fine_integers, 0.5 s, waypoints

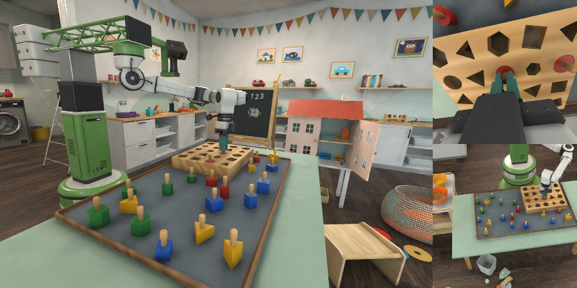R 818 54 821, 0 0 -100, 0 -100 0, 12. Base. Camera 1152 -730 1050, -41 88 -24, 90 43 3
81837,5403,82090,31401,-8,-8,1216,0,0,0

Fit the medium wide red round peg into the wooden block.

81856,5405,81856,31417,-2,-1,2216,2,-1,0
